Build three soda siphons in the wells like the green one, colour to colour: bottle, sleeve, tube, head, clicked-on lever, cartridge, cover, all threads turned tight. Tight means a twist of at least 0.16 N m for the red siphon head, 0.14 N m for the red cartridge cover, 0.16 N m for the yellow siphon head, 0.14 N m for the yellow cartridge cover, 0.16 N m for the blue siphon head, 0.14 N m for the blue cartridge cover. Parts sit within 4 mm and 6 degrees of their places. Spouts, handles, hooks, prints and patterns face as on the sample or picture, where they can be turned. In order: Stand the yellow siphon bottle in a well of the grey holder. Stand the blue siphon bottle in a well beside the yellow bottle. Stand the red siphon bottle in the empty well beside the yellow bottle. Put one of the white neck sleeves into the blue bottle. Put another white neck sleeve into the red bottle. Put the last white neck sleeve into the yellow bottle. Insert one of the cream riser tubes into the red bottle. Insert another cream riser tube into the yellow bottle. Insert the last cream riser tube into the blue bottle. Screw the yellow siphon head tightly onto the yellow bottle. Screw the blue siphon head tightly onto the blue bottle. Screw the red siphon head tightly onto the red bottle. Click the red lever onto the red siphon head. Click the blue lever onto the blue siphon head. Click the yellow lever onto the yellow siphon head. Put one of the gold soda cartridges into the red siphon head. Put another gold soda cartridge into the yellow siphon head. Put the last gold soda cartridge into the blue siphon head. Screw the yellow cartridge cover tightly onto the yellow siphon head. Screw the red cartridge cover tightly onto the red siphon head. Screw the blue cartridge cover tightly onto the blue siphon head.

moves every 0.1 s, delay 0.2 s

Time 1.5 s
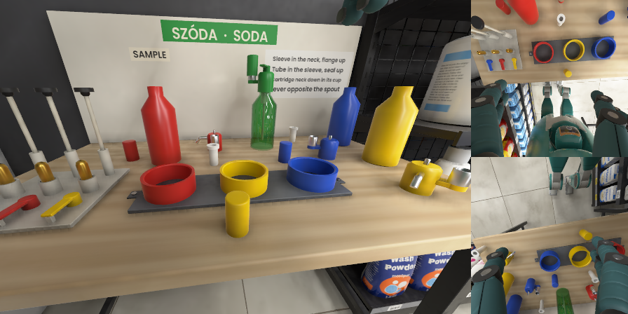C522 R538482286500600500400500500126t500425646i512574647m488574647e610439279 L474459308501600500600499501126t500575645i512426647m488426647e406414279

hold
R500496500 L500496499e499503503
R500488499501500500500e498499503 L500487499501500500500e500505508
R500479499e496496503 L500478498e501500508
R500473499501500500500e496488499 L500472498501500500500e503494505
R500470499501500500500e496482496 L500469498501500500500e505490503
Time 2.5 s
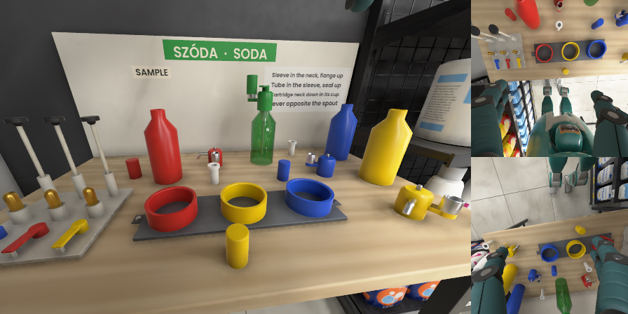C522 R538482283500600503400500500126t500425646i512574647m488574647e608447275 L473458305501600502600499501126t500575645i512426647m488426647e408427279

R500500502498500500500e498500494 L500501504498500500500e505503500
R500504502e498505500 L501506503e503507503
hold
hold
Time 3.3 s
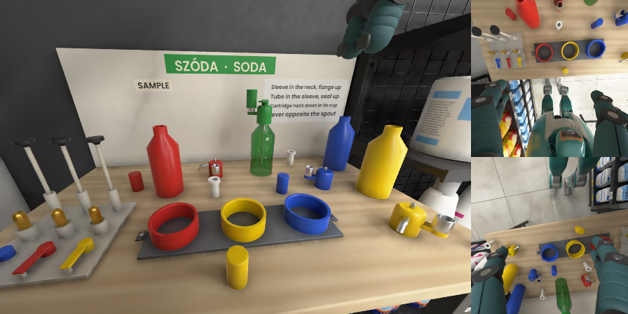C522 R538488284500600500400500500126t500425646i512574647m488574647e607454272 L474465306501600500600499501126t500575645i512426647m488426647e409435278

R502499504499502498500e500490498
R503499505499502498500e501486496
R504499507499503498500e502482494
R507497510499505497500e502478492
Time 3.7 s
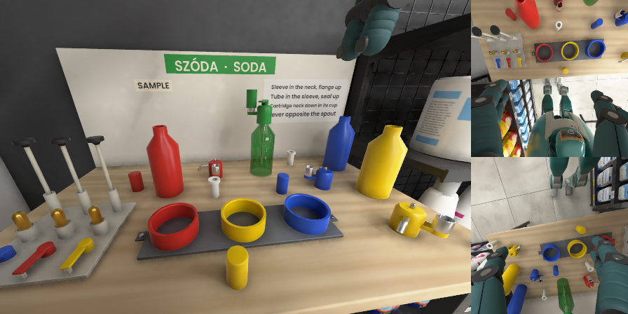C522 R539488285503600499400503502126t500425646i512574647m488574647e608451271 L474465306501600500600499501126t500575645i512426647m488426647e409435278

R510497513498507497500e501477491
R512496515499509498500e503475488
R515496516499510498500e504474486
R518494517500510499500e505474483
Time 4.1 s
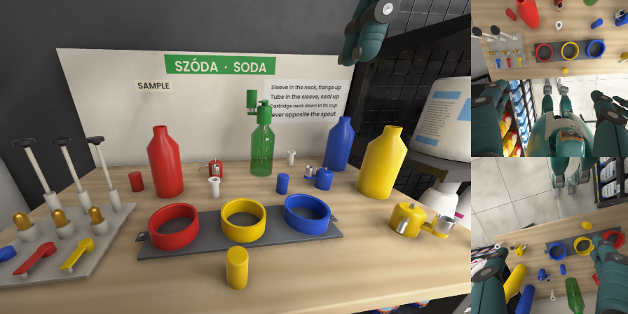C522 R543487290506600496401507512126t500425646i512574647m488574647e609441267 L474465306501600501600499501126t500575645i512426647m488426647e409435278

R521493519501511500500e506476481
R523493518501512501500e506479481
R524493518502512502500e506481481
R525492517503512502500e507484481
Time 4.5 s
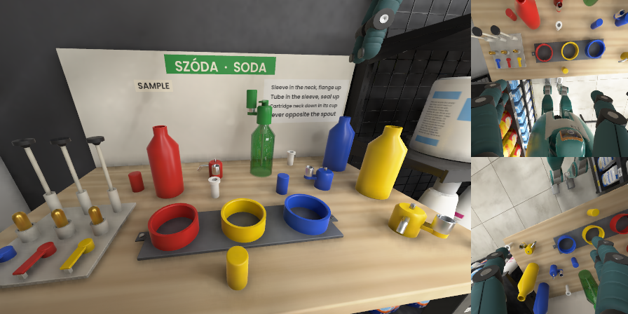C522 R552485298506600495404507528126t500425646i512574647m488574647e611431260 L474465306501600501600499501126t500575645i512426647m488426647e409435278

R524492514503511502500e507486482
R522493512502510502500e506489484
R520494510502508502500e505492486 Le500501501
R516496508502506502500e503493489
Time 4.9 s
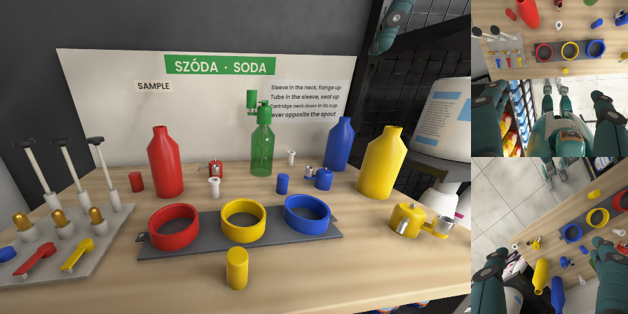C522 R562482304502600498410503544126t500425646i512574647m488574647e613426252 L474466305501600501600499501126t500575645i512426647m488426647e409435277

R511499505501504501500 L499502501
R505495503502502501500
R502499500
hold
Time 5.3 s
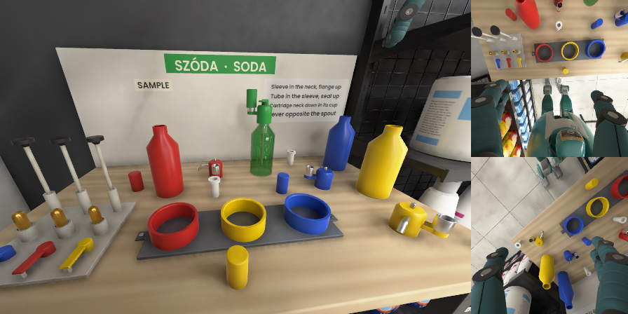C522 R567480307500600500413500550126t500425646i512574647m488574647e615423249 L473465306501600501600499501126t500575645i512426647m488426647e409434278

hold
hold
B504498499
B515494498
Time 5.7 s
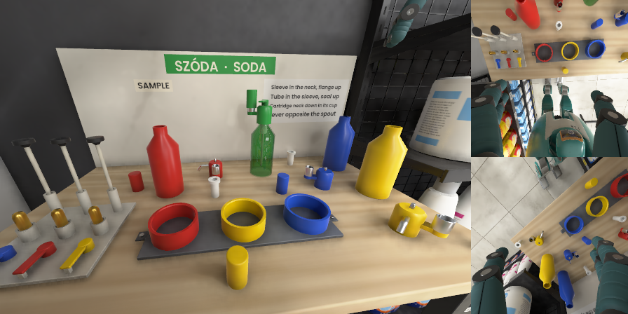C522 R567480307500600500413500550126t500425646i512574647m488574647e615424249 L474465306501600501600499501126t500575645i512426647m488426647e409435278

B528488496
B540483494
B549479492
B555476491
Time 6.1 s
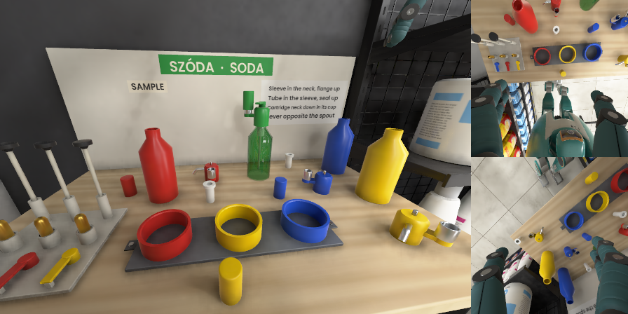C522 R567480307500600500413500550126t500425646i512574647m488574647e614424247 L474465306501600501600499501126t500575645i512426647m488426647e408435275

B556475491
B554476492
B549479493
B541482494
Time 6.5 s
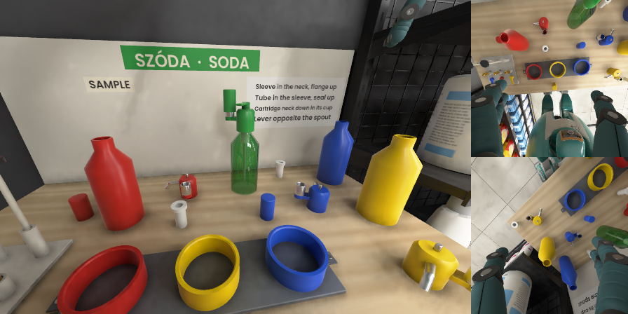C522 R567480307500600500413500550126t500425646i512574647m488574647e614424246 L474465306501600501600499501126t500575645i512426647m488426647e408434275

B530487495
B518492497
hold
hold
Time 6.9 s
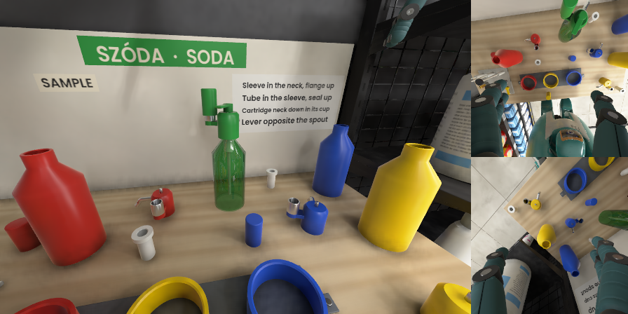C522 R567480307500600500413500550126t500425646i512574647m488574647e615423248 L474465306500600500600500501126t500575645i512426647m488426647e409434277

hold
hold
R501502502 L501501502
hold
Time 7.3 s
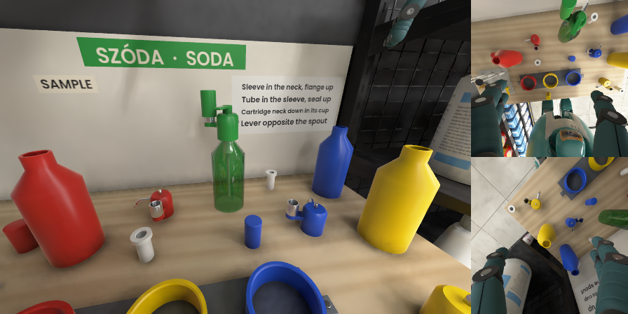C522 R567480307500600500413500550126t500425646i512574647m488574647e615424249 L474465306501600501600499501126t500575645i512426647m488426647e409435278

hold
hold
hold
hold
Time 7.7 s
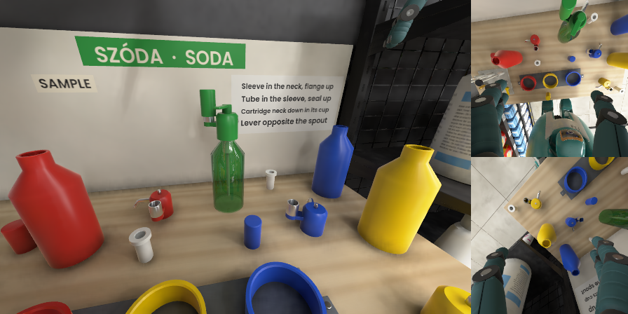C522 R567480307500600500413500550126t500425646i512574647m488574647e615424249 L474465306501600501600499501126t500575645i512426647m488426647e409435278

hold
L501500501
L502500503499501501500e503492498
L504501506498502501500e505484495
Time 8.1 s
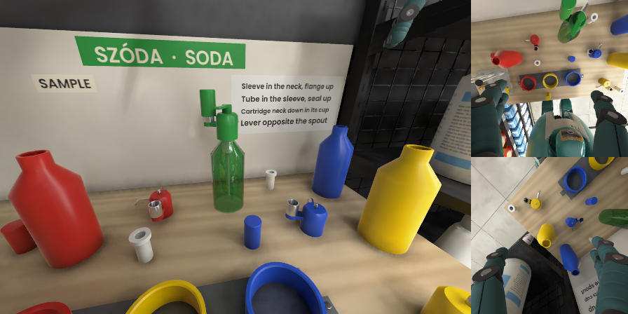C522 R567480307500600500413500550126t500425646i512574647m488574647e615424249 L474465306500600500600500501126t500575645i512426647m488426647e410435278

L504500509498501501500e507480493
L502499511e508478492
L500498513e507478491
L498497515e508479491
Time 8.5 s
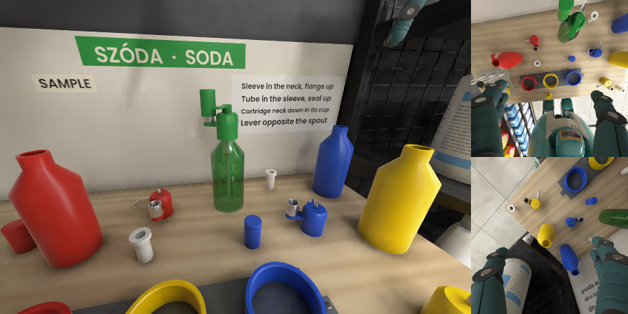C522 R567480307500600500413500550126t500425646i512574647m488574647e615424249 L475465309499600498600501499126t500575645i512426647m488426647e413427275

L496494515501499499500e506482491
L496494512502499499500e504484491
L497497508502499499500e502490494
hold
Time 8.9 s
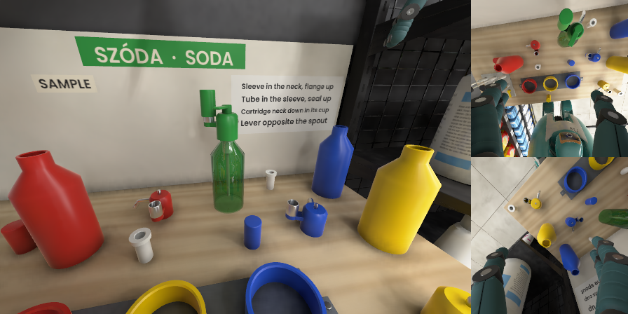C522 R567480307500600500413500550126t500425646i512574647m488574647e615423249 L474463316500600499600500501126t500575645i512426647m488426647e415419272

hold
hold
hold
R504501504t500502500i500498500m500498500
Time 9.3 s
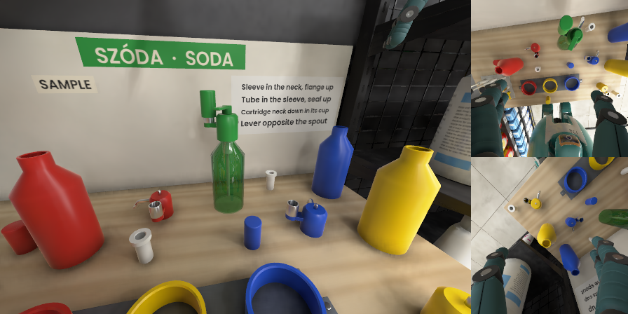C522 R567481307500600500413500550126t500425646i512574647m488574647e615424249 L474463316500600500600500501126t500575645i512426647m488426647e415418271

R508506509t500511500i500489500m500489500
R513518516t500512500i500488500m500488500
R517531520t500510499i500489499m500489499
R518545520t500507499i500490499m500490499
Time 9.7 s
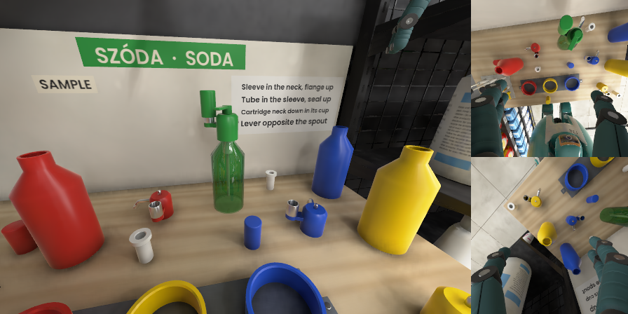C522 R570484310500600500413500550113t500434646i512564647m488564647e615425250 L474463316500600500600500501126t500575645i512426647m488426647e415418271

R515551517t500506500i500489500m500489500
R510545511t500506500i500488500m500488500
R505535505t500506500i500487500m500487500e500508506
R501521501t500507500i500488500m500488500
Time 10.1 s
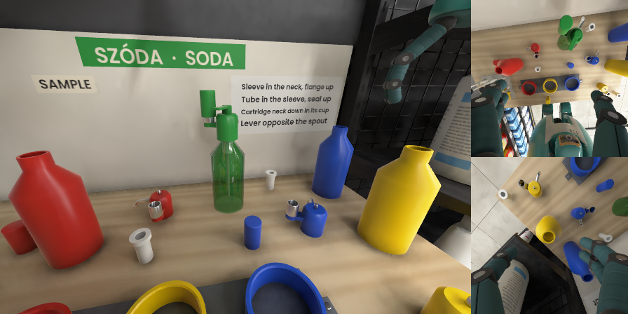C522 R577504317500600499413500549092t500442646i512551647m488551647e616433255 L474463316500600500600500501126t500575645i512426647m488426647e415418271

R500508500t500508500i500488500m500488500
R500501500t500509500i500495500m500495500
Rt500509500i500495500m500495500
Rt500509500i500496500m500496500
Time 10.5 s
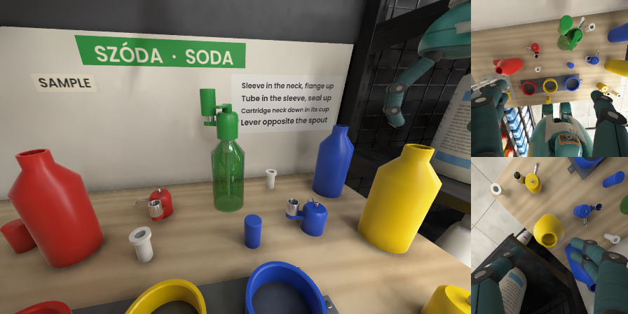C522 R577508318500600500413500549069t500451646i512538647m488538647e616433255 L474462316500600500600500501126t500575645i512426647m488426647e415418271

Rt500509500
Rt500504500i500496500m500496500
Rt500501500i500499500m500499500
Rt500503500i500498500m500498500
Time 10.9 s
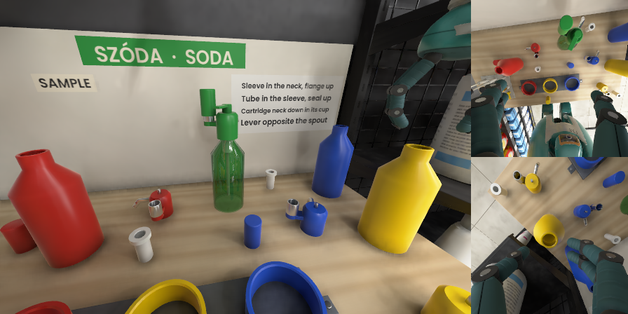C522 R577509318500600500413500549056t500461646i512534647m488534647e616433256 L474462316500600500600500501126t500575645i512426647m488426647e415418271

R500505499t500513498i500491499m500491499
R500512498t500503500i500501500m500501500
R500519498i500502500m500502500
R500523498500501500500
R500522499
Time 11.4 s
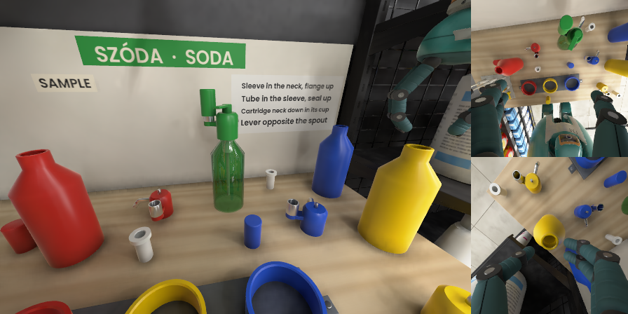C522 R577512317500600500413500549046t500468645i512531646m488531646e616435256 L474462316500600500600500501126t500575645i512426647m488426647e415418271

R500518500t500502500i500498500m500498500
R500511500t500511500i500490500m500490500
R500506500t500512500i500488500m500488500
Rt500512500i500488500m500488500
